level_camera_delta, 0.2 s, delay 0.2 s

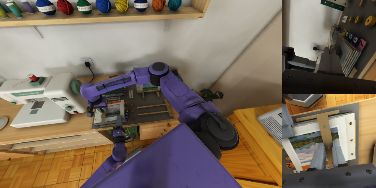R -244 562 278, 0 100 0, -99 0 -13, 20. L -143 597 243, -13 0 99, 10 100 1, 4. Base. Head -31 54. Camera 1426, 0 81 59, 100 0 0

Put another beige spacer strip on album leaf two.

R500500500500500500492 L500507500500500500496 B500500500
